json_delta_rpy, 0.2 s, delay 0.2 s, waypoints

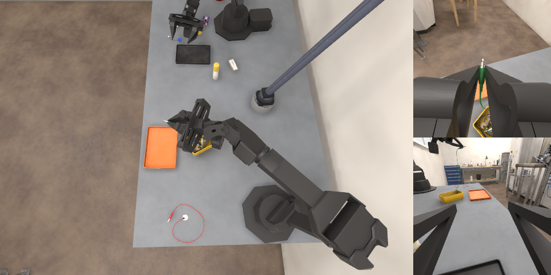R 340 -262 144, 34 94 -6, 94 -34 4, 66. L 384 171 273, 74 -37 -57, -45 -89 0, 6. Camera 316 414 847, -5 -31 -95, -99 11 2

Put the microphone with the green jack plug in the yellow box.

{"right": {"position": {"x": 0.1, "y": -0.1, "z": -0.1}, "rotation": {"roll": -0.1, "pitch": 0.2, "yaw": 0.0}}, "left": {"position": {"x": -22.3, "y": -8.4, "z": -34.7}, "grip": 0.04}}
